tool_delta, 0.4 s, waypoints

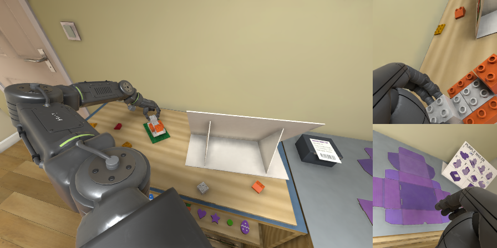R 570 235 -109, 0 100 0, 82 0 58, 81, tips 13 -10 103, 18 89 104, 3 90 105, -11 90 102, -24 88 86. L -170 478 582, 3 100 -1, -87 3 -50, 26, tips 12 -18 104, 20 -57 105, 5 -57 105, -8 -35 47, -18 -35 43. Base. Head 55 42. Camera 572, 0 67 74, 100 0 0

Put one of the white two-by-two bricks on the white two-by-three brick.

R501501500501500500500 L500500499501501500506t500503500i500496500m500497500r500501501l500500500 B500500500
